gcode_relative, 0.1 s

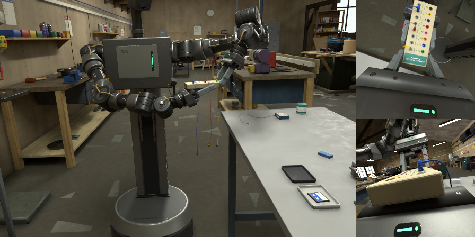R 497 339 230, -16 92 36, 98 18 0, 66. L 490 382 247, 10 -55 -83, -98 -18 0, 60. Camera 1648 224 420, -96 -2 -27, 0 100 -4

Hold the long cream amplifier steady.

T1 G91 G1 X-0.4 Y-0.3 Z0.6
T2 G91 G1 X0.0 Y0.0 Z0.0 A0.0 B0.0 C0.0 S45.0
